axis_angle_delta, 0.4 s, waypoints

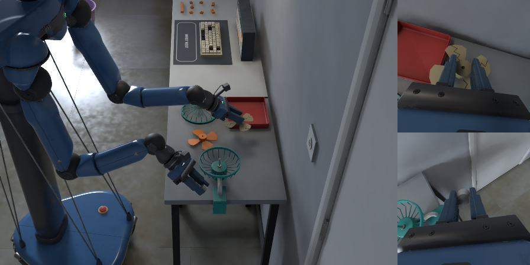R 606 -221 919, 77 -25 -59, -31 -95 0, 25. L 704 225 875, 79 21 -57, 26 -97 1, 30. Camera 730 -1404 2251, -9 74 -67, 99 13 1

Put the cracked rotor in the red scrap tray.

right gripper: 0.0
left position: 3.3 15.0 -3.8; rotation: 0.01 0.01 1.00 16.2; gripper: 0.0
